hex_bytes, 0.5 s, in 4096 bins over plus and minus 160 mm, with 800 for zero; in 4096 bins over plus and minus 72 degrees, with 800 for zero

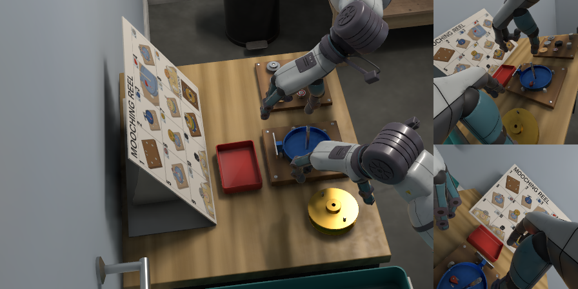R 80 1169 1079, -17 98 10, -96 -15 -25, 54, tips 22 8 153, 21 110 155, 9 54 92. L 166 1198 894, 6 99 10, 85 0 -52, 119, tips 21 14 152, 30 -129 154, 6 -130 154. Camera 1311, -5 76 65, 100 6 0

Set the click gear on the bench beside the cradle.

1EE63BABA8878D7671B3280986177E81677474A8008008008037FC800800800800000800800800800800800800800800
